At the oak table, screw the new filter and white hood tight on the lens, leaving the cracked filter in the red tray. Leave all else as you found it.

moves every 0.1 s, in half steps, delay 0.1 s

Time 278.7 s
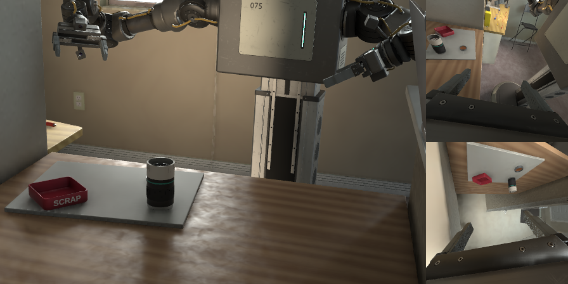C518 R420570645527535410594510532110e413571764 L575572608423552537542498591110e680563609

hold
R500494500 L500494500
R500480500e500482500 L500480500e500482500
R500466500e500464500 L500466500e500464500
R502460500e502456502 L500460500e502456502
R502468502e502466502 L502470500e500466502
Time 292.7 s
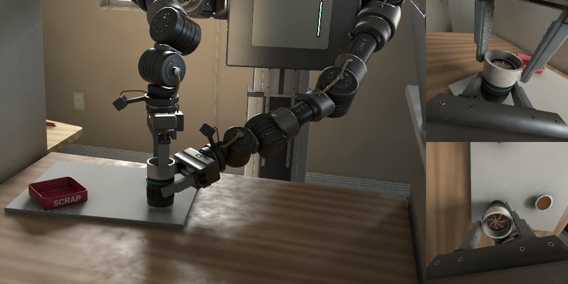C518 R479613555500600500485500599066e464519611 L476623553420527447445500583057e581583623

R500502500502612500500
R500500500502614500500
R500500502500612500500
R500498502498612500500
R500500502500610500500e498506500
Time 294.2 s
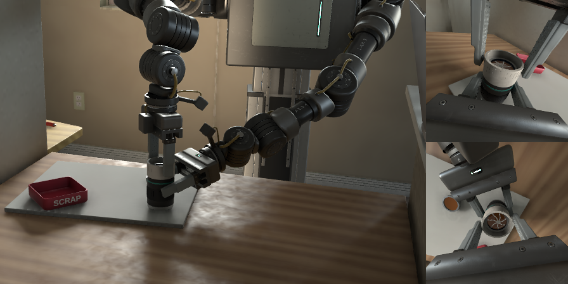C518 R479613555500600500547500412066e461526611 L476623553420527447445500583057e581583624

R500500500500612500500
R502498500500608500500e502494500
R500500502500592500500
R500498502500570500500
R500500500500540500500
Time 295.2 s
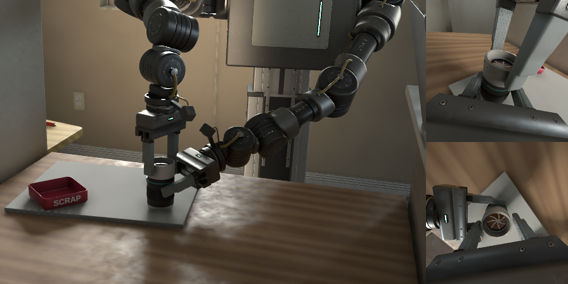C518 R479613555500600500443500418062e462527611 L476623553420527447445500583057e581583623

hold
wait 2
R500498498500458500500
R500498498500414500500
R500498498500388500500
R500498500500386500500e506470502 L500500500500500500500
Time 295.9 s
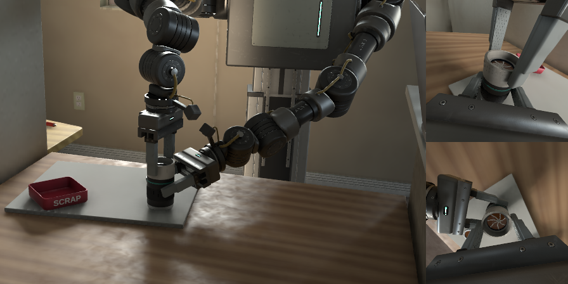C518 R479613555500600500467500406058e462526611 L476623553420528447445500583057e581583623

R500498500500388500500
R500498500500388500500e502484502
R500498500500388500500e496498502
R500498500500388500500
R500498500500388500500e502496500
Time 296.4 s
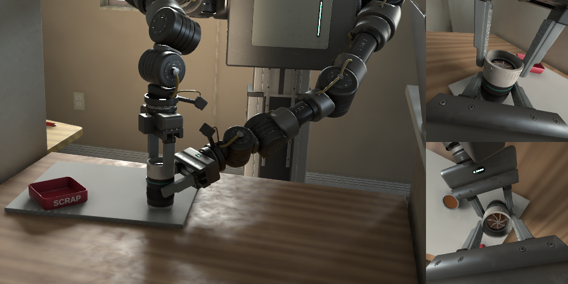C518 R479613555500600500559500419058e463522611 L476623553420528447445500583057e581583623

R500498500500388500500e500502500
R500498500500388500500e494504502
R500498500500388500500
R500498502500388500500e500498500
R500498502500388500500e498504500
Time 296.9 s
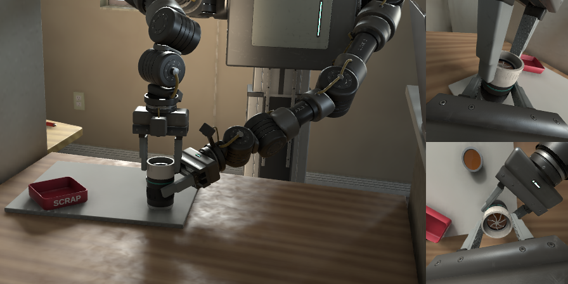C518 R479613555500600500600500503058e463521611 L476623553420528447445500583057e581583623

R500498500500388500500
R500498500500390500500e502498500
R500498500498388500500e498500500
R498498500498388500500e498500500
R498496500500388500500e496498502
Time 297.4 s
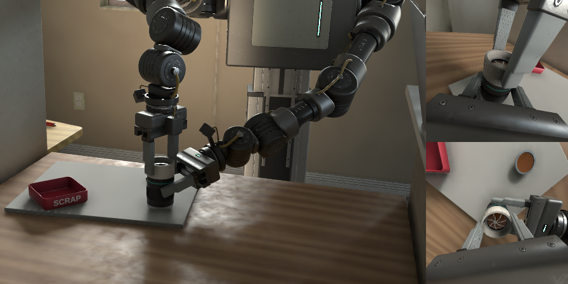C518 R479613555500600500555500584058e463522611 L476623553420527447445500583057e581583624

R498496500500390502500
R500496500500406502500
R500494500498430500500 L502500502
R500494500500460500500
R500494500500484500500
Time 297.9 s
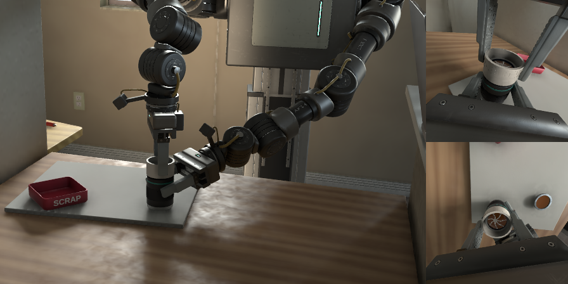C518 R479613555500600500475500597058e464519611 L476623553420527447445500583057e581583624

R500494500
hold
hold
hold
R500494500
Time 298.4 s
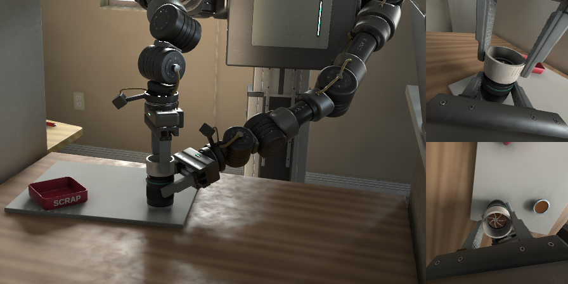C518 R479612555500600500468500595058e464518611 L476623553420527447444500583057e581583624

R500486500
R500478500
R500476502500506500500
R498476504500538500500
R494478506500572500500
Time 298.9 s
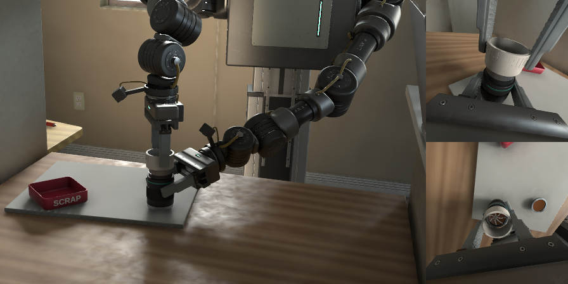C518 R479608555500600500472500596058e464516612 L476623553420527447445500583057e581583624

R486480510500598500500
R474484516500610500500
R464490523500616500500
R454496529500616500500e446508523
R450506533500614500500e444510525
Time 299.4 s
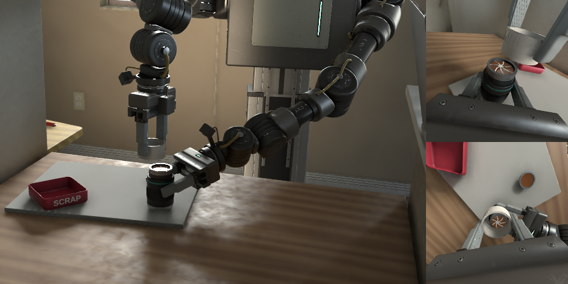C518 R473604558500600500556500583058e456517614 L476623553420527447445500583057e581583624

R447512535500616500500e442508529
R447526537500616500500e444514529
R448534533500614498500e446524529
R452546531500614500500e452538525
R458554527500614500500e460544521
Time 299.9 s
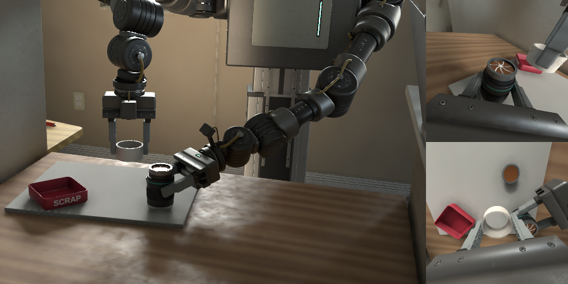C518 R460610567500600500600500498058e442521621 L476623553420527447445500583057e581583624

R468564522500608500500e476540512
R476568516500600500500e484542508
R486564510500584500500e490546504
R494552504500564500500e496540500 Le498494500
R498538500500536500500
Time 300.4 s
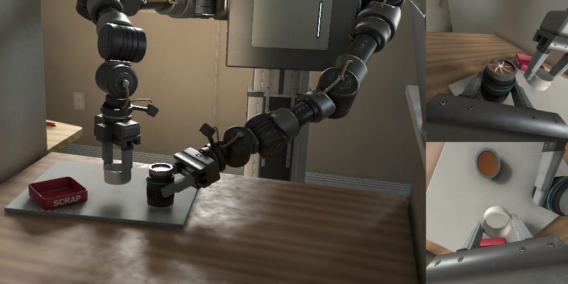C518 R453625571500600500565500424058e436531625 L476623553420527447444500583057e582584623

R500528500
R500518500
R502510500
hold
hold
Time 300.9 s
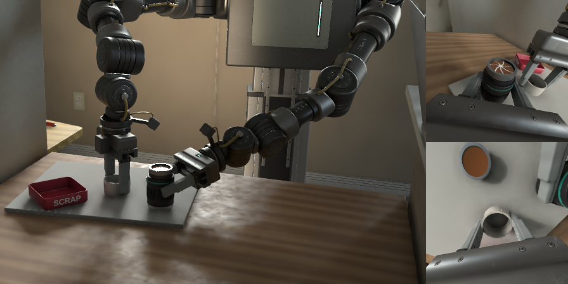C518 R453631571500600500557500418058e437536624 L476623553420527447445500583057e581583623

hold
R500500500500502500513
hold
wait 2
R500494500
R500484500
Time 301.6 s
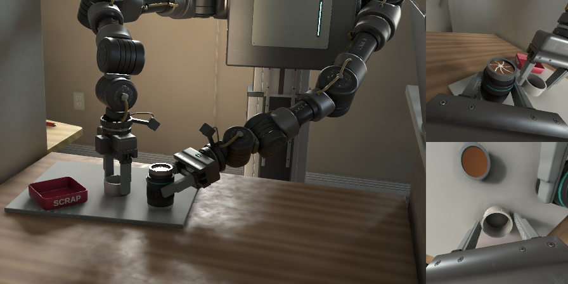C518 R453631571500600500557500418071e437536624 L476623553420527447445500583057e581583623

R500474500
R500468502
R502458500500520500500
R506444496500558500500e500462502
R516436490500594500500e510452496
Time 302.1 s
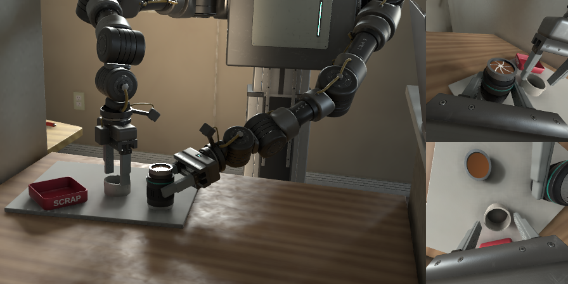C518 R453624571500600500553500415071e436533625 L476623553420527447445500583057e581583623

R528434482500614500500e524446488
R540440475500624500500e538450479
R548450469500628500500e546460475
R555460465500628500500e554472471
R559468463500628498500e562476467
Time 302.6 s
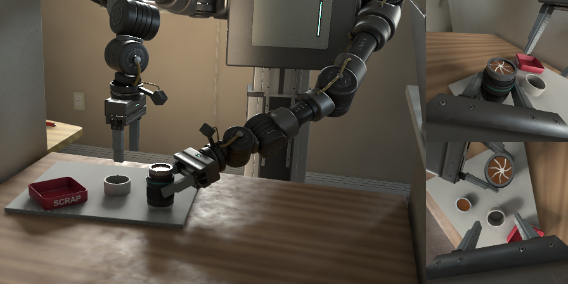C518 R460610566500600500462500407071e442521621 L476623553420527447444500583057e581583623

R559478465500630498500e560486469
R555486465500630500500e562498469
R550498469500628500500e556506473
R542506473500624500500e548514477
R530510482500612500500e532520484
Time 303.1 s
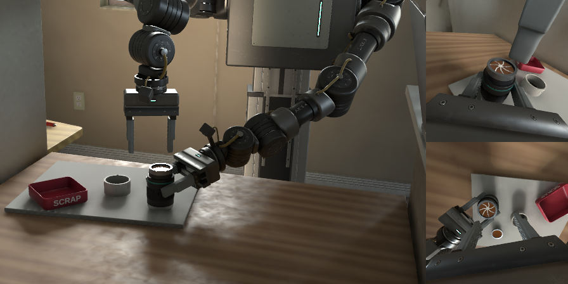C518 R473605558500600500402500481071e457519614 L476623553420527447444500583057e581583623

R518512490500594500500
R508510494500570500500
R504510498500548498500
R502506500498526500500
hold
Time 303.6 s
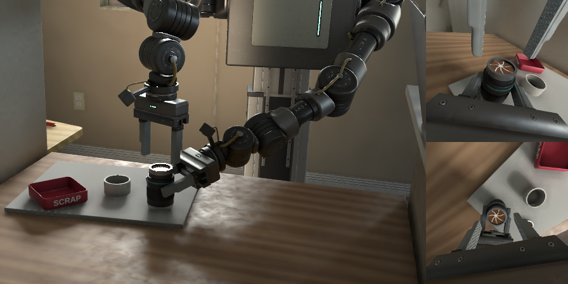C518 R479607555500600500421500561071e462524611 L476623553420527447445500583057e581583623

R500500500500502500500
hold
hold
R502506500500500500487
R500512500
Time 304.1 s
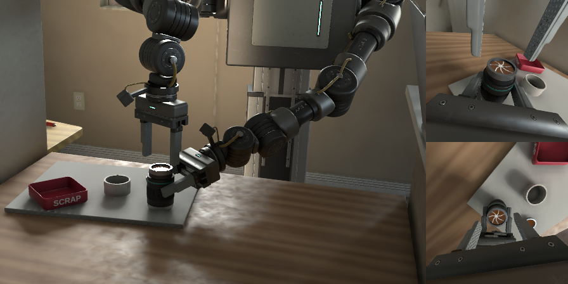C518 R479608555500600500424500565071e461524611 L476623553420527447445500583057e581583623

R500522500
R500526500
R500522500
R500514500
hold
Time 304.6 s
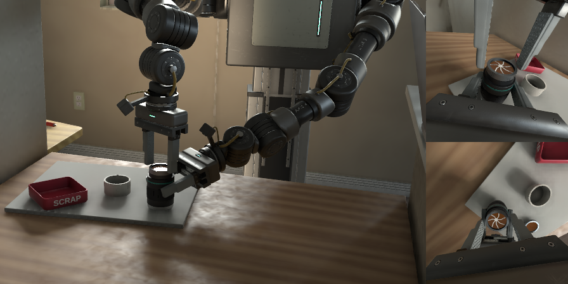C518 R479612554500600500424500565058e462527611 L476623553420527447445500583057e581583623

hold
hold
R500500500500500500484
hold
hold
hold
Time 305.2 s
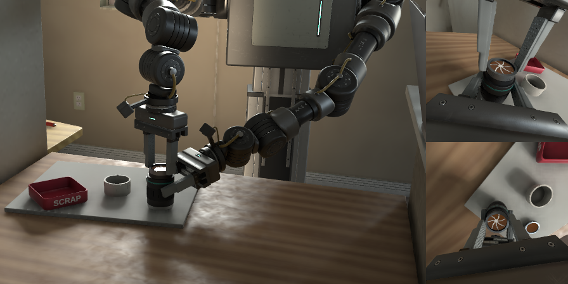C518 R479613554500600500424500565052e462528611 L476623553420527447445500583057e581583623

hold
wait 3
R500500500500476500500
R500500500500450500500
R500500500500418500500e500480502
R500500500500396500500
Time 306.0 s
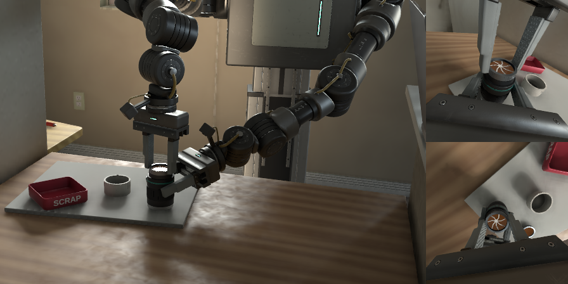C518 R479613554500600500415500552048e462527611 L476623553420527446444500583057e581583624

R500500502500384500500
R500500502500382500500
R498500502500382500500
R498500502500380502500e504490500
R498500502500382502500
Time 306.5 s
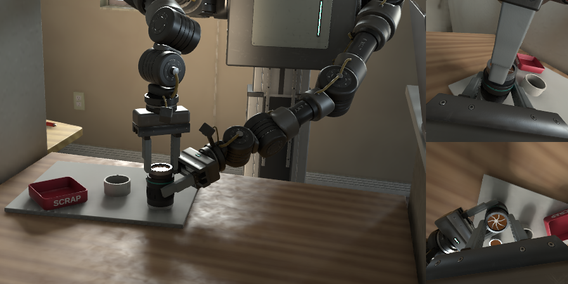C518 R479613554501600500413500450048e463522611 L476623553420528447445501583057e581583623

R498500500500382502500e500502500
R496500500500382502500
R496500500500382500500e498504500
R496500498500382500500e500502500
R496500498498382502500e498504500
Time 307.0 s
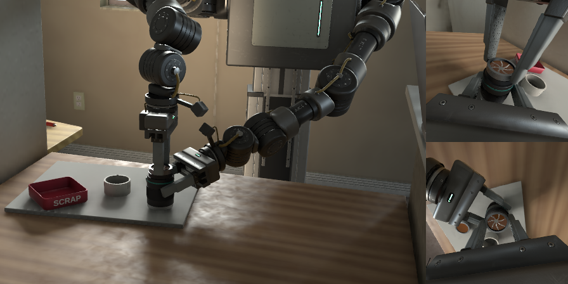C518 R479613555501600501496501400048e463521611 L476623553420528447445500583057e581582623

R496500498498382502500e498502500
R496500498498382502500
R496500496498382500500e502494500
R496500496498382500500e500500500
R496500496498382500500e498504500
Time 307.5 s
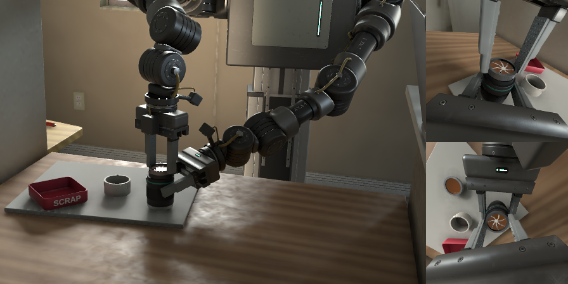C518 R479613555500600501584500445048e463521611 L476623553420528447444500583057e581582623

R498500496498382500500e498504500
R498500496498382500500e498502500
R498500496498382500500e498502500
R500500496498382500500e498502500
R500500496498382500500e500500500
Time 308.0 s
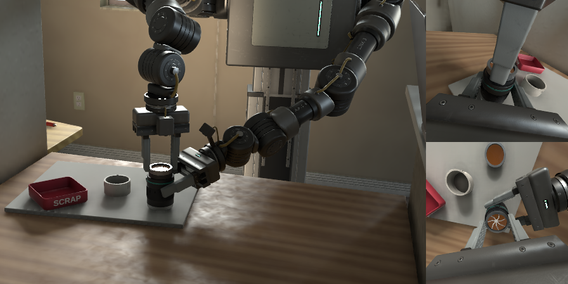C518 R479613555500600501590500543048e463521611 L476623553420528447445500583057e581582623

R500500496498382500500e500500500
R502500496498382500500e498504500
R502500496500380500500
R502500496500386500500e502498500
R502500498500402500500
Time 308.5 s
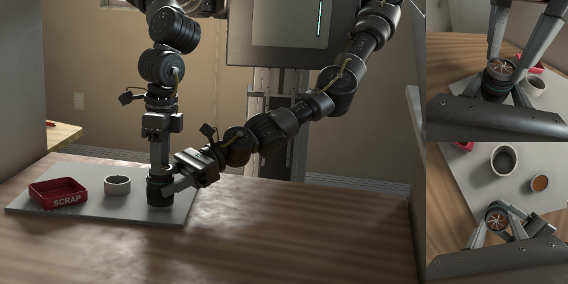C518 R478613555500600500511500599048e463521611 L476623553420527447445500583057e581583623

R502500498500426500510
R502500498500460500508
hold
R502500500500498500500
R500500502500508500500
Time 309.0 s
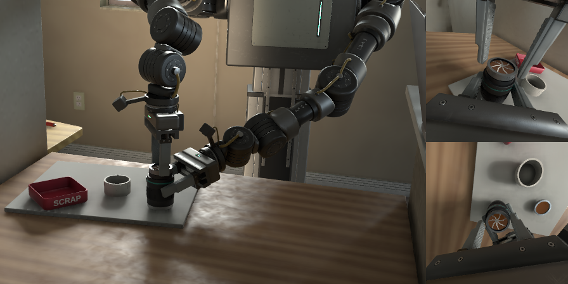C518 R479613554500600500468500595056e464520611 L476623553420527447445500583057e581583623

R500500502500546500500
R500500502500590500500
R500500500500616500500
R500500500500622500500
R500500500500620500500
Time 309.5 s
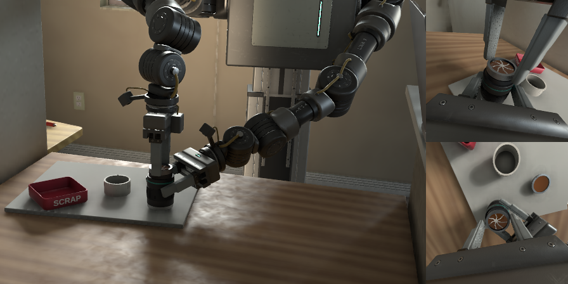C518 R479613555500600500528500596056e463523611 L476623553420527447445500583057e581583623

R500498500498622500500e490514502
R500500500498620500500e494502502
R500500500500622500500
R500500500500620500500e500500500
R500500500500620500500e502496500
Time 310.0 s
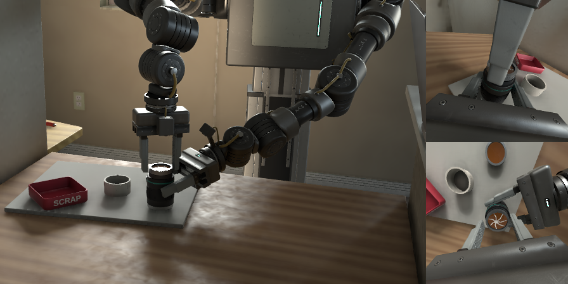C518 R479613554500600500594500534056e462526611 L476623553420527447445500583057e581583623

R502498500500620500500e502496500
R502498500500622500500e500498500
R500500502500622500500e500500500
R500500502500620500500e500502500
R500500500500620500500e500502500
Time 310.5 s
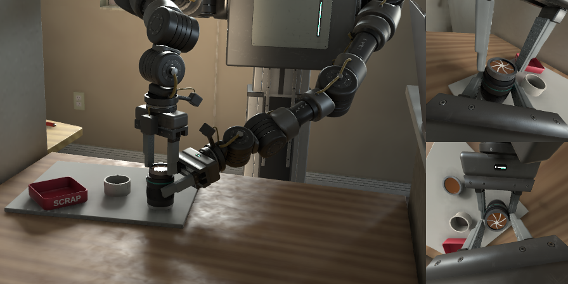C518 R479613555500600500569500428056e462526611 L476623553420527447445500583057e581583623

R500500500500618500500e500498500
R500500500500606500500
R500498500500584500500e500500500
R500500500500548500500
hold
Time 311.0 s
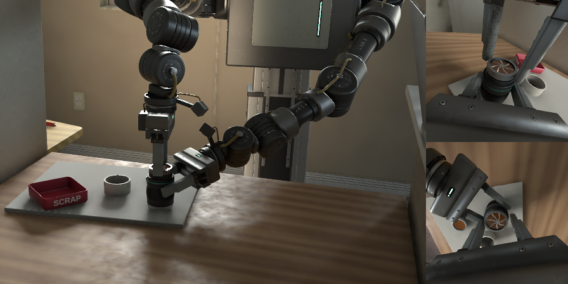C518 R479613554500600500495500400056e462526611 L476623553420527447445500583057e581583623

hold
R500500500500500500486
hold
hold
hold
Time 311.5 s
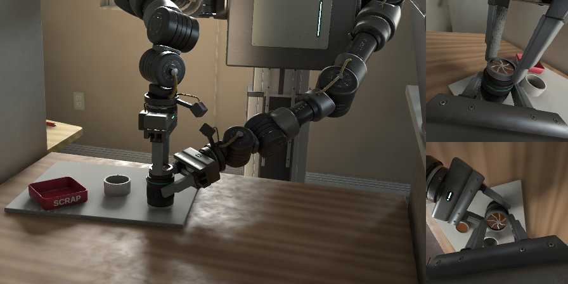C518 R479613555500600500486500401048e462526611 L476623553420527447445500583057e581583623

R500500498500492500500
R500500498500454500500
R500500498498410500500
R500500500498384500500
R500500500500378500500
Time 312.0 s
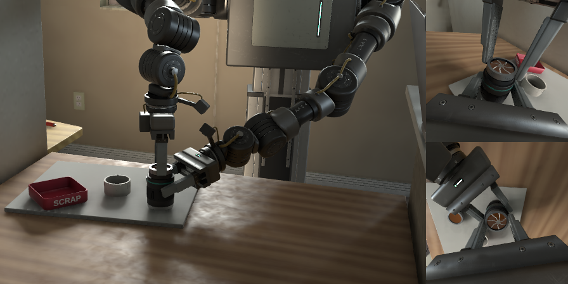C518 R479613555500600500526500403048e462525611 L476623553420528447444500583057e581583623

R500500500500380500500
R500500500500378500500e504490500
R500500500500378500500e500500500
R500500500500378500500e500500500
R498500500500380500500e500500500
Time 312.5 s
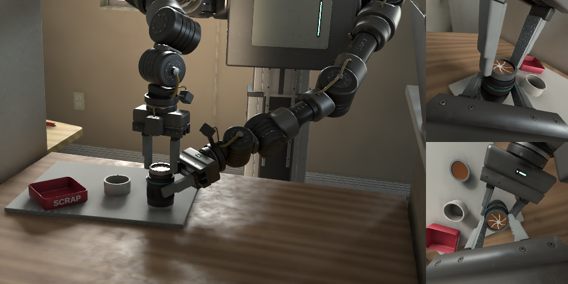C518 R479613555500600500597500474048e463522611 L476623553420527446444500583057e581583623

R498500500500380500500e500502500
R498500500500378500500e500500500
R498500500500378502500e500500500
R498500500498378502500e500498500
R498500500498380502500e498504500
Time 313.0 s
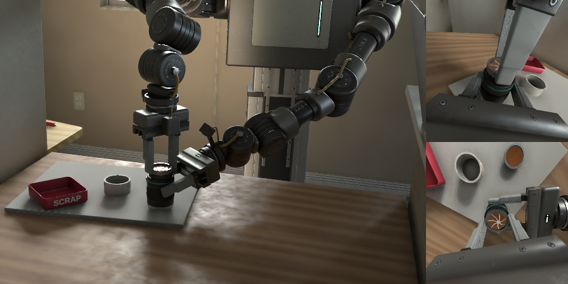C518 R479613555500600500571500570048e463522611 L476623553420527447444500583057e581583623

R498500500500378500500
R498500498500382500500e502496500
R498500498498398502500
R498500498498416502500
R498500498498452500500
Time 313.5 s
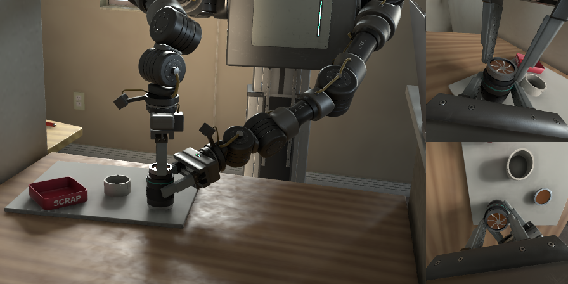C518 R479613555500600500483500598048e464521611 L476623553420528447445500583057e581582623

R498500498500480500500
hold
hold
R500500500500500500500
hold
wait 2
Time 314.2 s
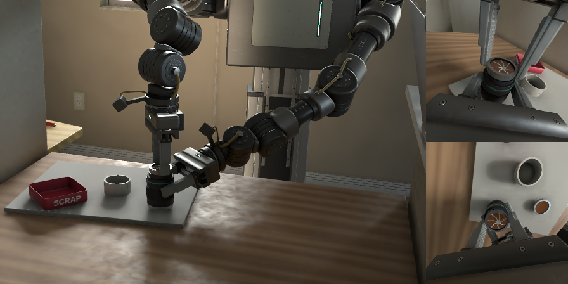C518 R479613555500600501467499595048e464519611 L476623553420528447445500583057e581582623

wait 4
R500500500500500500510
R500500500500500500508
hold
hold
hold
R500500500498530502500
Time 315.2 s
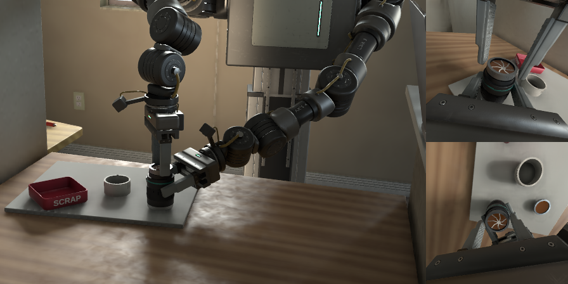C518 R479613555500600501468499595056e464519611 L476623553420527447445500583057e581583623

R498500498498574502500
R498500500500608500500
R500500500500620500500
R500498500500622500500
R500500500500622500500
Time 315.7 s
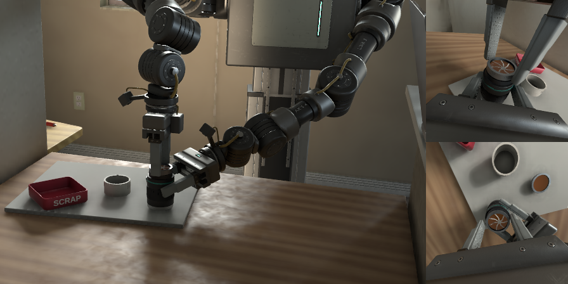C518 R479613554500600500530500596056e463523611 L476623553420527447444500583057e581583623

R500500502500620500500e496512500
R500500502500620500500e500500500
R500498500500622500500
R500500500500620500500e500502500
R500500500500620500500e502494500
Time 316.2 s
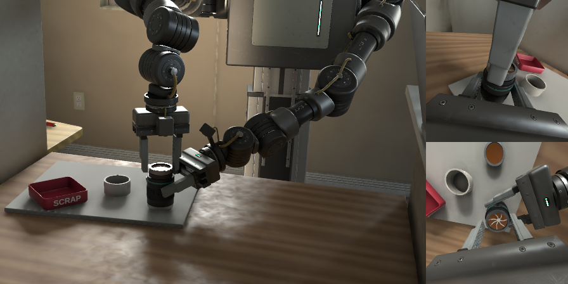C518 R479613555500600500598500522056e462526611 L476623553420527447445500583057e581583624

R502500500500620500500
R502498500500622500500e500500500
R498500502500622500500e502496500
R500500500500620500500e502494500
R500500500500620500500
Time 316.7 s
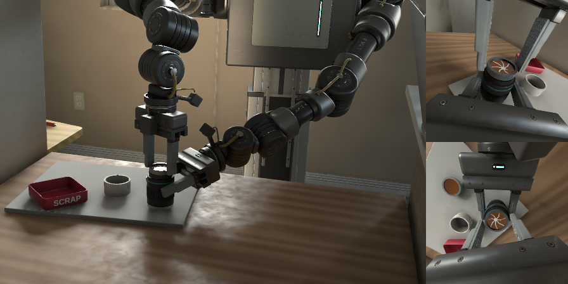C518 R479613554500600500568500427056e462526611 L476623553420527447445500583057e581583623

R502498500500610500500e500500500
R498500502500592500500
R500498502500562500500
R500500500500530500500
hold
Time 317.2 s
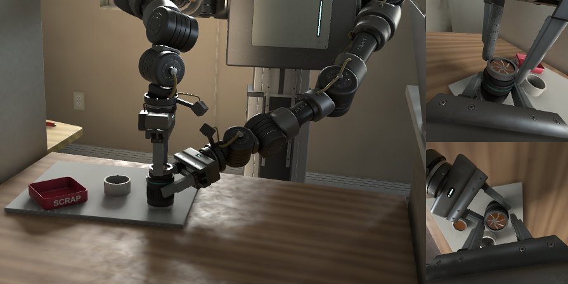C518 R479613555500600500494500400056e461527611 L476623553420527447445500583057e581583623

R502500500500500500486
hold
hold
R498500498
hold
